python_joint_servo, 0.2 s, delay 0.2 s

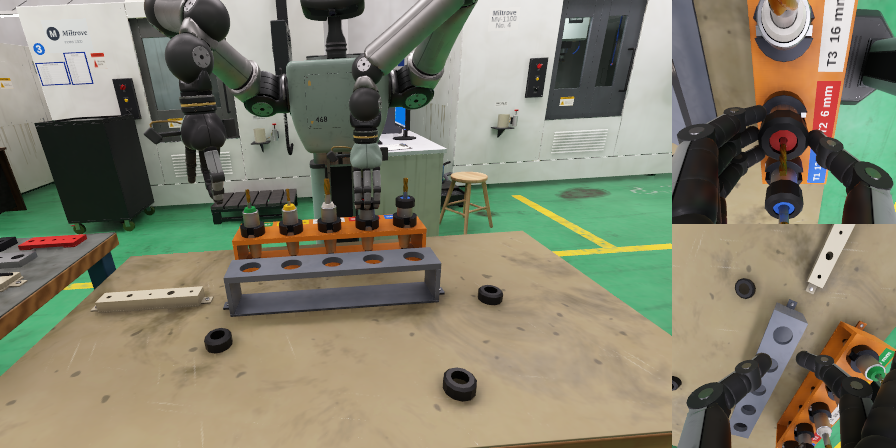R joints 131 28 -134 86 -70 37 -69, 597 -258 268, 0 1 -100, -87 -49 -1, 23, tips 0 -21 145, 23 103 129, 0 20 147, -23 103 129. L joints 133 12 -126 128 -46 19 -162, 382 53 170, 0 -1 -100, -100 4 0, 46, tips 0 32 145, 23 -26 146, 0 -31 147, -23 -25 146. Torso joints 675. Base. Camera 1265 -28 450, -93 0 -36, 2 100 -5
right.servo_j([2.282, 0.496, -2.340, 1.499, -1.225, 0.638, -1.210])
right.gripper.move(0.023)
right.move_thumb(0.000, -0.021, 0.145)
right.move_index(0.023, 0.103, 0.129)
right.move_middle(0.000, 0.020, 0.147)
right.move_ring(-0.023, 0.103, 0.129)
left.servo_j([2.316, 0.218, -2.194, 2.241, -0.803, 0.326, -2.832])
left.gripper.move(0.046)
left.move_thumb(0.000, 0.032, 0.145)
left.move_index(0.023, -0.026, 0.146)
left.move_middle(0.000, -0.031, 0.147)
left.move_ring(-0.023, -0.025, 0.146)
torso.move(0.675)
base.move(0.000, 0.000, 0.000)

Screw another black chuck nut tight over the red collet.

right.move_thumb(0.000, -0.022, 0.145)
right.move_index(0.023, 0.102, 0.129)
left.servo_j([2.306, 0.224, -2.183, 2.240, -0.819, 0.324, -2.570])
left.gripper.move(0.049)
left.move_thumb(0.000, 0.033, 0.145)
left.move_index(0.023, -0.028, 0.146)
left.move_middle(0.000, -0.033, 0.147)
left.move_ring(-0.023, -0.027, 0.146)
